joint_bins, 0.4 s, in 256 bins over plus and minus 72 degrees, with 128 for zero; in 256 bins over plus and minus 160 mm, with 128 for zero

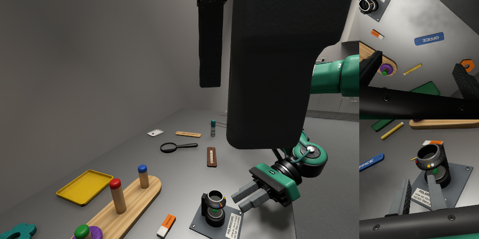R joints 78 50 -125 140 -22 -75 -61, 476 -148 74, 88 29 -38, 22 -95 -21, 26. L joints 121 22 -96 86 -62 97 -116, 576 55 400, 0 0 -100, 0 100 0, 110. Torso joints 651. Base. Camera 599 165 416, 5 -94 -35, -100 -4 -5

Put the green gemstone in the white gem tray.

114 111 136 120 130 87 115 60 128 128 128 128 128 128 128 255 128 128 128 128
